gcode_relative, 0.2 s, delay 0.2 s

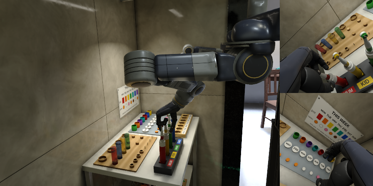R 439 -420 304, 0 0 -100, 100 -1 0, 50, tips 15 15 124, 23 79 125, 7 79 125, -10 40 66, -21 39 60. L 359 47 185, 3 2 -100, -100 3 -3, 17, tips 15 -25 124, 15 -69 125, 6 -43 73, -9 -40 64, -21 -40 59. Base. Camera 154 843 545, 36 -90 -23, -93 -36 -6

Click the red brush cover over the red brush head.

T1 G91 G1 X0.3 Y0.0 Z-0.1 A0.0 B0.0 C0.0 S49.8
T2 G91 G1 X-0.2 Y0.0 Z13.6 A0.0 B0.0 C0.0 S24.9
T2 M100 (thumb) 1.0 6.2 0.0
T2 M100 (index) 0.1 -5.3 0.0
T2 M100 (middle) 0.0 0.1 0.9
